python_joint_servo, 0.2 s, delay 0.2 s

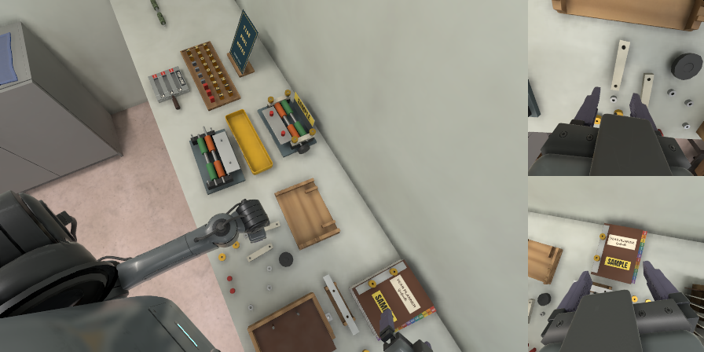R joints -34 -6 23 136 -43 -61 25, 330 -300 202, 57 0 -82, 0 -100 0, 94. L joints -21 8 -20 110 1 -88 -10, 285 151 59, 0 0 -100, -50 -87 0, 55. Torso joints 595. Base. Head 42 69. Camera 202 37 902, 27 24 -93, 66 -75 0
right.servo_j([-0.587, -0.113, 0.410, 2.365, -0.757, -1.067, 0.431])
right.gripper.move(0.094)
left.servo_j([-0.359, 0.136, -0.349, 1.919, 0.018, -1.532, -0.169])
left.gripper.move(0.055)
torso.move(0.595)
base.move(0.000, 0.000, 0.000)
head.move(0.725, 1.200)

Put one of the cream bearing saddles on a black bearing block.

left.servo_j([-0.360, 0.135, -0.345, 1.913, 0.016, -1.525, -0.173])
left.gripper.move(0.030)
